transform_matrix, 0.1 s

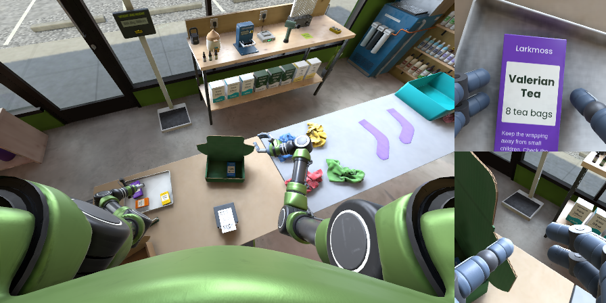R 583 -171 1085, 68 62 -39, 73 -58 36, 29, tips 0 -24 145, 12 22 146, -12 23 146. L 380 585 825, 36 20 -91, 48 -88 0, 72, tips 0 45 145, 12 -44 147, -12 -44 146. Base. Head 0 60. Camera 100 2 1805, 50 0 -87, 0 -100 0
right matrix: 0.008 0.730 0.684 0.583 0.527 -0.584 0.617 -0.171 0.850 0.355 -0.389 1.085; gripper: 0.029; thumb: 0.000 -0.024 0.145; index: 0.012 0.022 0.146; middle: -0.012 0.023 0.146
left matrix: 0.802 0.478 0.358 0.380 0.434 -0.878 0.200 0.585 0.410 -0.005 -0.912 0.825; gripper: 0.072; thumb: 0.000 0.045 0.145; index: 0.012 -0.044 0.147; middle: -0.012 -0.044 0.146
base: 0.000 0.000 0.000
head: 0.002 1.051

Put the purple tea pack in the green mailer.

right matrix: 0.008 0.730 0.684 0.583 0.526 -0.585 0.618 -0.171 0.851 0.354 -0.389 1.085
left matrix: 0.802 0.478 0.358 0.380 0.434 -0.879 0.200 0.585 0.410 -0.005 -0.912 0.825; gripper: 0.067; thumb: 0.000 0.041 0.145; index: 0.012 -0.040 0.147; middle: -0.012 -0.039 0.146
